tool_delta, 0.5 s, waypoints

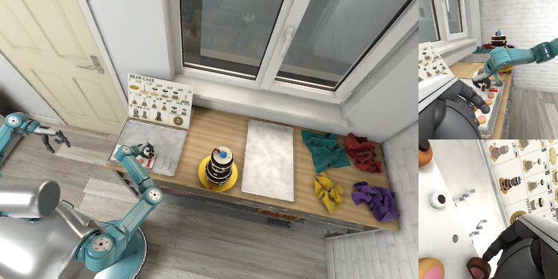R -269 1212 567, 49 87 -10, 19 1 98, 17, tips 15 25 125, 15 69 126, 6 44 74. L -696 1043 508, 34 75 -57, -92 14 -36, 44, tips 15 -6 124, 15 -87 126, 6 -44 75. Base. Camera 1263, 6 87 49, 100 -7 0

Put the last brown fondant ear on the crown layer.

R499500502500500500491t501506500i500494500m500500500 L500500500500500500501t499501501i500500499m500500500 B500500500
